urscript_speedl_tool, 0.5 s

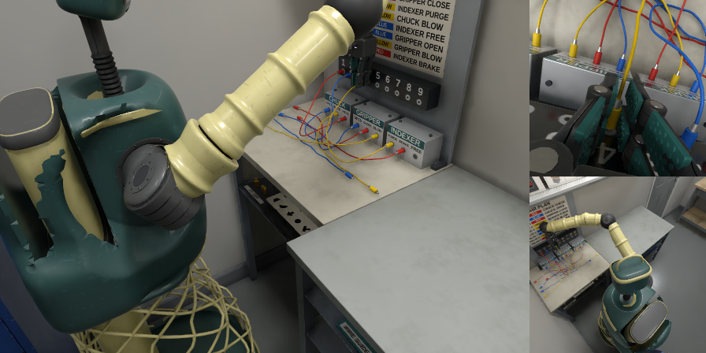R 279 508 1290, -1 100 -1, -48 0 88, 12. Base. Camera 1585, -5 56 83, 100 9 0

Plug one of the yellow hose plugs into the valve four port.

speedl(in_tool([-0.011, 0.000, -0.001, 0.00, 0.00, 0.00]), a=5)
rq_move(254)
set_base([0.000, 0.000, 0.000])
